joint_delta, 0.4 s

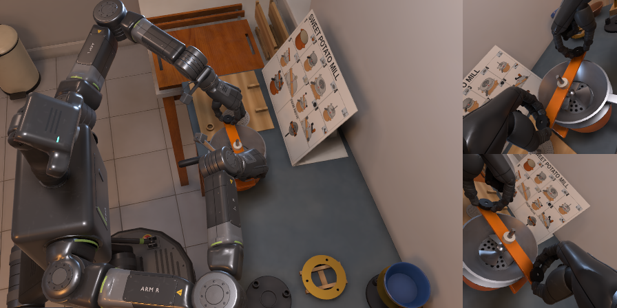R joints 107 24 -93 108 68 -69 64, 471 25 150, 3 1 -100, 89 46 3, 20, tips 12 30 124, 25 65 125, 6 64 125, -10 40 61, -21 39 56. L joints 115 66 -102 120 83 -58 30, 455 221 150, 3 -1 -100, -88 47 -3, 20, tips 18 -27 124, 23 -63 125, 5 -62 125, -10 -41 61, -21 -40 55. Torso joints 275. Base. Camera 306 -509 1182, 11 50 -86, 98 -20 1

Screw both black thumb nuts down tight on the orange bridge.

R527433481490477358748484t508533486i497485495m499482492r500500497l500501497 L461500532415705523135482t499468488i498519493m500515493r500500497l500500497 B500500500
